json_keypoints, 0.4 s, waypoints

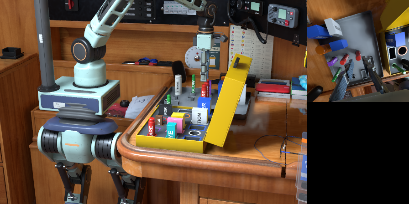R 213 -446 145, -1 0 -100, -100 0 1, 33. Base. Camera -1704 -760 720, 91 26 -34, 27 -96 -1
{"arm": {"points": [214.3, -446.7, 264.7, 239.7, -446.1, 144.5, 187.0, -446.3, 144.9]}, "base": [0.0, 0.0, 0.000]}

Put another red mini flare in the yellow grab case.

{"arm": {"points": [210.7, -448.2, 220.0, 236.9, -447.9, 100.0, 184.4, -448.2, 100.0]}}
